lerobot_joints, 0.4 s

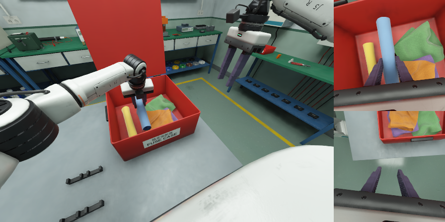R joints 128 71 -106 91 -73 108 -55, 417 -425 1072, 0 8 -100, 97 -23 -2, 51. L joints 90 -14 -92 43 -106 78 55, 614 -92 900, 34 1 -94, -7 -100 -3, 37. Torso joints 331. Base. Head -25 45. Camera 144 -34 1302, 64 -30 -71, -42 -91 0
{"right_j1.pos": 128.3, "right_j2.pos": 71.1, "right_j3.pos": -106.4, "right_j4.pos": 91.4, "right_j5.pos": -72.6, "right_j6.pos": 107.9, "right_j7.pos": -54.6, "right_grip.pos": 40, "left_j1.pos": 89.5, "left_j2.pos": -14.0, "left_j3.pos": -92.0, "left_j4.pos": 43.0, "left_j5.pos": -106.1, "left_j6.pos": 78.1, "left_j7.pos": 54.8, "left_grip.pos": 29, "t1.pos": 331.0, "forward.pos": 0.0, "left.pos": 0.0, "turn_left.pos": 0.0, "pan.pos": -25.0, "tilt.pos": 45.0}

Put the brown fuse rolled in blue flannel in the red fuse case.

{"right_j1.pos": 128.4, "right_j2.pos": 71.1, "right_j3.pos": -106.4, "right_j4.pos": 91.5, "right_j5.pos": -72.6, "right_j6.pos": 107.9, "right_j7.pos": -54.5, "right_grip.pos": 40, "left_j1.pos": 88.6, "left_j2.pos": -14.1, "left_j3.pos": -92.5, "left_j4.pos": 42.9, "left_j5.pos": -106.5, "left_j6.pos": 77.3, "left_j7.pos": 55.0, "left_grip.pos": 21, "t1.pos": 331.1, "forward.pos": -0.2, "left.pos": 0.0, "turn_left.pos": 0.0, "pan.pos": -25.0, "tilt.pos": 45.0}
